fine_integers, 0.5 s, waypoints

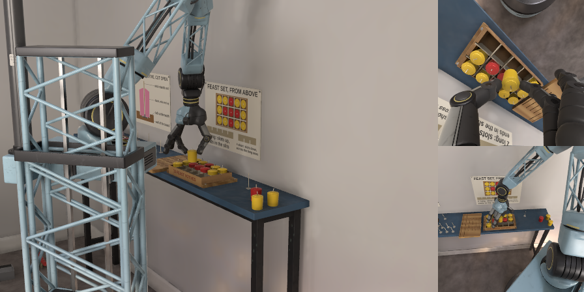R 567 -110 121, 11 2 -99, -3 100 2, 34, tips 0 -30 176, 30 96 176, 0 27 178, -30 95 177. Camera -1497 -779 609, 94 26 -22, 26 -97 0
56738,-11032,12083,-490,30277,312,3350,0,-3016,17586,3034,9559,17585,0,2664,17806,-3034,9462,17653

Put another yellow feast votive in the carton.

58717,-6592,10052,-1239,30200,336,1882,0,-2237,17388,3034,9518,17603,0,1535,17443,-3034,9451,17662
